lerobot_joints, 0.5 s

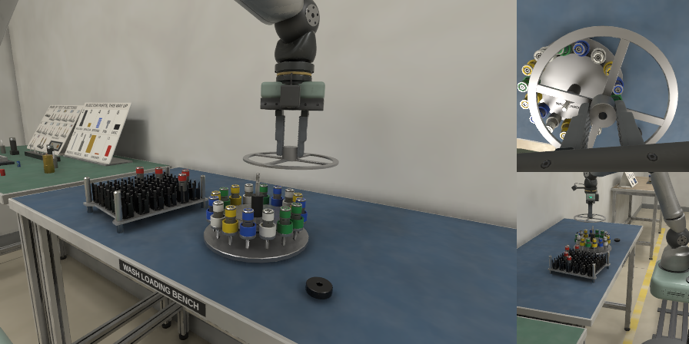R joints -24 18 -41 94 12 72 -37, 523 -68 181, 1 0 -100, 32 -95 1, 28. Torso joints 436. Camera 63 -293 243, 82 53 -21, 55 -84 3
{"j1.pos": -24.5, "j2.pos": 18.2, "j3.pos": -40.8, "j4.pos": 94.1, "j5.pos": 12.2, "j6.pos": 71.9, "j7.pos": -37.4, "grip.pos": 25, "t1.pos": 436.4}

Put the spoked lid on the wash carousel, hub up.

{"j1.pos": -31.7, "j2.pos": 12.3, "j3.pos": -39.2, "j4.pos": 102.6, "j5.pos": 8.3, "j6.pos": 67.9, "j7.pos": -28.8, "grip.pos": 18, "t1.pos": 436.6}
